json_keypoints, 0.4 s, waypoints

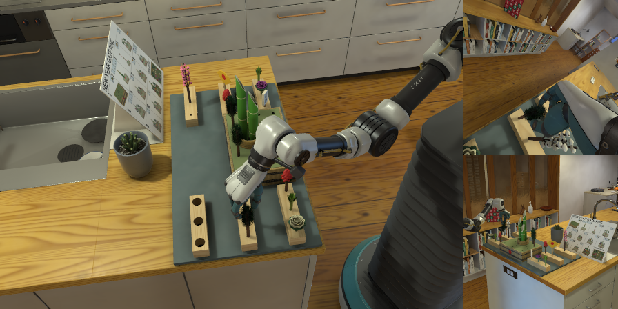R 689 -193 173, -1 0 -100, 100 9 -1, 21, tips 15 21 124, 15 71 125, 6 44 66, -9 40 58, -21 40 53. Base. Camera 994 332 1054, -31 -60 -74, -85 52 -6
{"arm": {"points": [689.7, -193.4, 293.5, 668.6, -195.2, 173.6, 709.6, -191.4, 173.3], "thumb": [14.9, 21.2, 124.4], "index": [14.8, 70.8, 125.4], "middle": [6.2, 43.7, 65.6], "ring": [-9.5, 40.1, 58.2], "little": [-21.0, 39.7, 52.9]}, "base": [0.0, 0.0, 0.000]}

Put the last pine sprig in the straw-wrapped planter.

{"arm": {"points": [689.5, -192.7, 345.1, 675.8, -193.9, 225.1, 702.3, -191.4, 225.0], "thumb": [16.0, 36.3, 121.4], "index": [17.1, 57.1, 122.3], "middle": [6.2, 44.7, 62.6], "ring": [-10.5, 41.7, 56.3], "little": [-21.1, 40.7, 51.3]}, "base": [0.0, 0.1, 0.000]}
